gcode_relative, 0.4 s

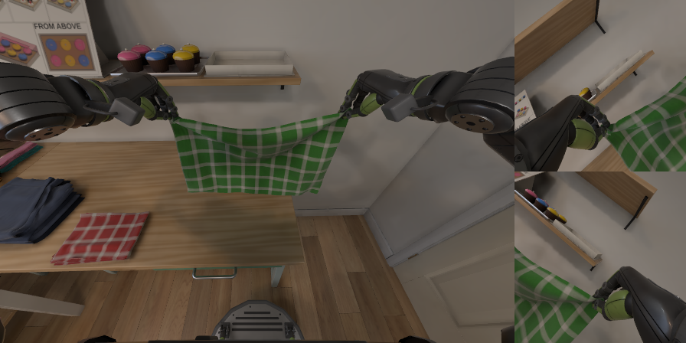R 484 -209 1238, 52 15 -84, 81 24 54, 0, tips 17 42 124, 22 50 126, 8 48 125, -12 47 122, -27 49 109. L 472 207 1236, 52 -10 -85, -83 17 -53, 0, tips 16 -47 122, 27 -54 126, 4 -52 125, -12 -47 122, -27 -49 109. Base. Head 0 46. Camera 103 0 1430, 70 0 -72, 0 -100 0

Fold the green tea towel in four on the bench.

T1 G91 G1 X0.3 Y-1.6 Z-0.1
T2 G91 G1 X0.3 Y1.5 Z-0.1
